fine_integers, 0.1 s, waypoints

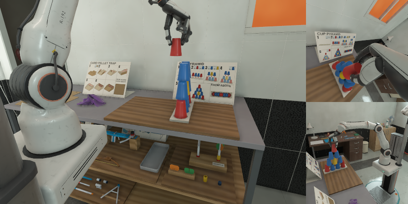R 642 -355 1212, 0 1 -100, 40 -92 -1, 44, tips 22 30 177, 33 95 178, 9 96 178, -14 60 82, -31 58 74. Base. Camera -339 -365 1214, 93 14 -34, 14 -99 -3
64169,-35528,121223,-30671,-6349,-54,4394,2152,3045,17674,3349,9544,17802,931,9596,17751,-1421,5976,8165,-3069,5828,7377,0,0,0

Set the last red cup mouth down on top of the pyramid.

63494,-38880,122540,-30774,-6171,49,3008,2133,3684,17590,3367,9242,17777,920,9297,17663,-1456,5982,8175,-2988,5781,7421,34,-25,-1
